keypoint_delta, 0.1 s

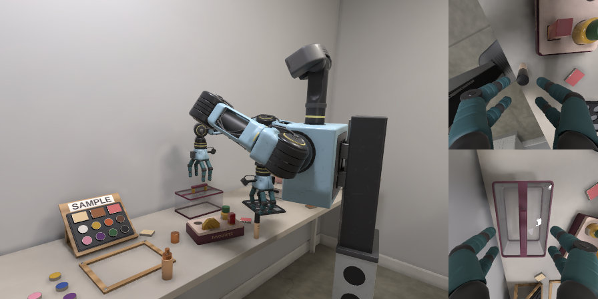R -105 327 1288, 0 100 0, 67 0 -74, 84, tips 18 -50 131, 19 50 131, -19 50 131, -19 -51 131. L 155 380 1024, 1 100 0, -38 0 92, 40, tips 19 28 131, 19 -28 131, -19 -28 131, -19 28 131. Base. Camera 497, 0 15 99, 100 -3 0

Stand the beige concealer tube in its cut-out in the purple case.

R500500500497500503503500497t500500500i500501500m500501500r500500500 L501515498496500507500501498t500501500i500499500r500501500 B500500500
